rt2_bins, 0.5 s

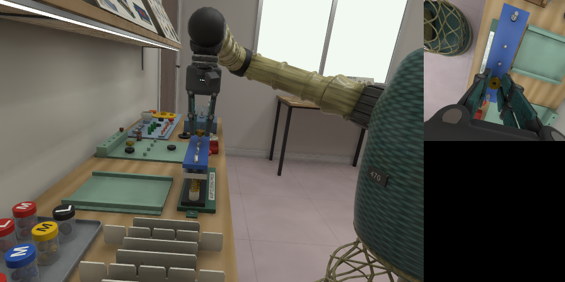R 595 -134 154, 0 0 -100, 100 -7 0, 23. Base. Camera 617 493 315, -8 -95 -30, -100 6 7

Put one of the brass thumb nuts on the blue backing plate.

0 128 128 121 128 128 128 215 128 128 128
